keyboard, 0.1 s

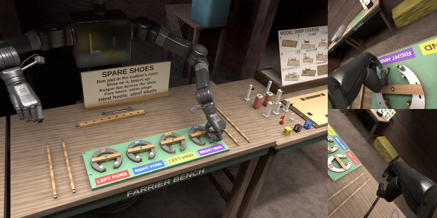R -398 619 744, 0 100 0, 70 0 -72, 10, tips 17 29 106, 17 65 108, 7 43 74, -10 40 66, -22 39 59. L 306 888 997, 0 100 1, -70 0 72, 2, tips 21 -35 106, 18 -58 108, 6 -45 63, -10 -43 56, -22 -42 51. Base. Camera 920, 4 59 81, 100 -7 0

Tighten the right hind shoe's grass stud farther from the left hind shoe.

L> e1 x1
